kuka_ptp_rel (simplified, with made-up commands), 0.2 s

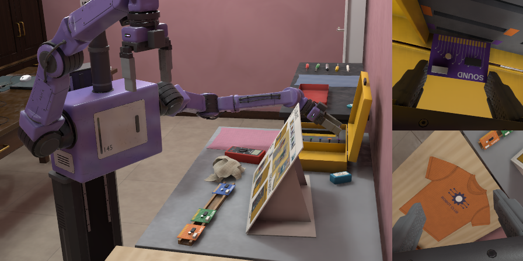R joints 153 1 15 37 60 -158 78, 512 -201 488, 0 0 -100, 0 100 0, 94. L joints 142 118 54 75 -89 -46 0, 424 810 86, 75 37 -54, -47 88 -6, 79. Torso joints 642. Base. Camera 1387 -945 756, -67 67 -32, 72 69 -4

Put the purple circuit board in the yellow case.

R: PTP_REL {A1 0.04, A2 0.01, A3 0.00, A4 0.05, A5 -0.04, A6 0.05, A7 -0.05}
L: PTP_REL {A1 0.04, A2 0.18, A3 -0.42, A4 -0.09, A5 0.01, A6 0.52, A7 -0.36}
L: GRIP(73.3)
